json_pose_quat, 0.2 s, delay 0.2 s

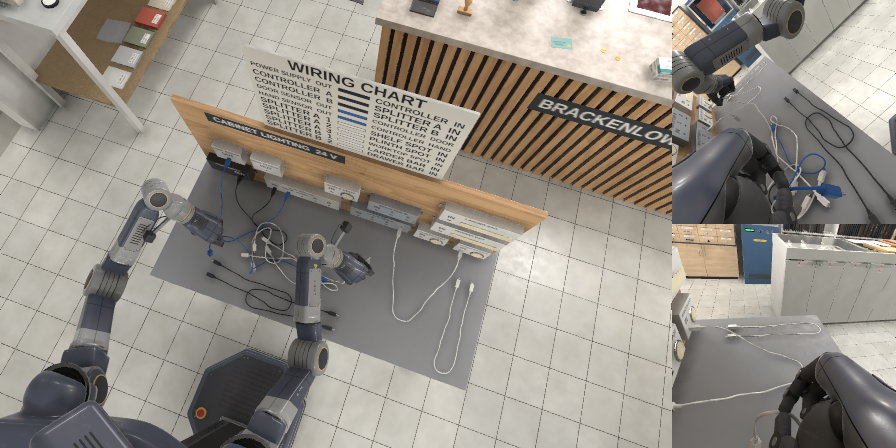R 638 -310 154, 43 -25 -87, -50 -86 0, 0, tips 18 38 106, 19 50 108, 7 45 63, -10 43 56, -22 42 51. L 541 141 217, 0 0 -100, 14 99 0, 0, tips 17 -39 107, 19 -52 108, 6 -45 63, -10 -43 56, -22 -41 51. Base. Camera 341 -312 1402, 30 10 -95, 33 -95 0
{"right": {"position": [0.638, -0.310, 0.154], "rotation": [0.068, 0.933, -0.251, 0.249], "gripper": 0.000, "thumb": [0.018, 0.038, 0.106], "index": [0.019, 0.050, 0.108], "middle": [0.007, 0.045, 0.063], "ring": [-0.010, 0.043, 0.056], "little": [-0.022, 0.042, 0.051]}, "left": {"position": [0.541, 0.141, 0.217], "rotation": [0.002, 0.068, 0.998, 0.000], "gripper": 0.000, "thumb": [0.017, -0.039, 0.107], "index": [0.019, -0.052, 0.108], "middle": [0.006, -0.045, 0.063], "ring": [-0.010, -0.043, 0.056], "little": [-0.022, -0.041, 0.051]}, "base": [0.000, 0.000, 0.000]}

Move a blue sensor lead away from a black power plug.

{"right": {"thumb": [0.019, 0.044, 0.102], "index": [0.020, 0.044, 0.104], "middle": [0.007, 0.044, 0.063], "little": [-0.021, 0.041, 0.051]}, "left": {"position": [0.484, 0.164, 0.171], "rotation": [0.000, 0.093, 0.996, -0.001], "thumb": [0.018, -0.045, 0.104], "index": [0.020, -0.046, 0.105], "little": [-0.021, -0.041, 0.052]}}
